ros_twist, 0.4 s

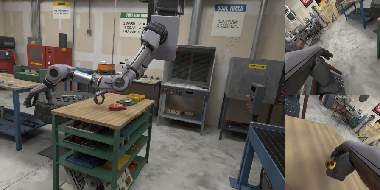R 574 -349 50, -1 1 -100, 91 42 -1, 30, tips 16 26 124, 23 71 125, 5 70 125, -12 65 122, -32 66 109. L 593 425 220, 0 0 -100, -100 0 0, 96, tips 15 12 123, 26 -105 124, 5 -106 125, -16 -106 122, -40 -102 103. Base. Camera -73 1285 536, 14 -97 -21, -98 -16 9

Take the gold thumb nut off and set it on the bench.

right_twist: {linear: {x: 0.011, y: 0.002, z: -0.071}, angular: {x: -0.01, y: -0.01, z: -0.13}}
right_gripper: {position: 0.015}
right_thumb: {thumb_x: 0.000, thumb_y: 0.000, thumb_z: 0.000}
right_index: {index_x: 0.000, index_y: 0.000, index_z: 0.000}
right_middle: {middle_x: 0.000, middle_y: 0.000, middle_z: 0.000}
right_ring: {ring_x: 0.000, ring_y: 0.000, ring_z: 0.000}
right_little: {little_x: 0.000, little_y: 0.000, little_z: 0.000}
left_twist: {linear: {x: 0.000, y: 0.000, z: 0.000}, angular: {x: 0.00, y: 0.00, z: 0.00}}
left_gripper: {position: 0.096}
left_thumb: {thumb_x: 0.000, thumb_y: 0.000, thumb_z: 0.000}
left_index: {index_x: 0.000, index_y: 0.000, index_z: 0.000}
left_middle: {middle_x: 0.000, middle_y: 0.000, middle_z: 0.000}
left_ring: {ring_x: 0.000, ring_y: 0.000, ring_z: 0.000}
left_little: {little_x: 0.000, little_y: 0.000, little_z: 0.000}
cmd_vel: {linear: {x: 0.000, y: 0.000}, angular: {z: 0.000}}
